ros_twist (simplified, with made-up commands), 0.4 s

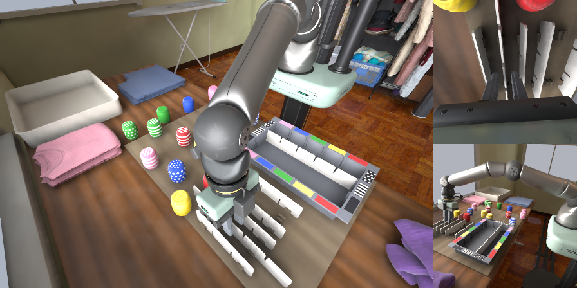R 716 279 58, 0 17 -98, -100 0 0, 22. Camera 862 387 450, -49 -53 -69, -73 69 -1

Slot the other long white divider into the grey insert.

twist: {linear: {x: 0.002, y: 0.001, z: -0.027}, angular: {x: 0.00, y: 0.00, z: 0.00}}
gripper: {position: 0.022}
